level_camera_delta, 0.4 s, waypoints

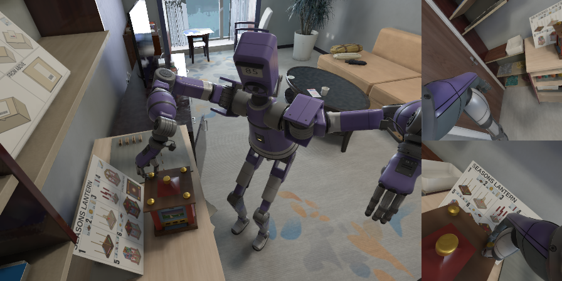R -270 682 624, 4 100 1, -92 4 -40, 15, tips 23 32 126, 21 62 127, 6 63 127, -10 40 66. L 428 526 370, 0 100 0, 66 0 75, 96, tips 15 12 123, 21 -106 124, 4 -106 125, -13 -107 122. Base. Camera 893, -3 63 77, 100 4 0

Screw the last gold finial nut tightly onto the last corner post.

R498502501500504500485t501525491i499493498m500490496r500500500 L499499501 B500500500
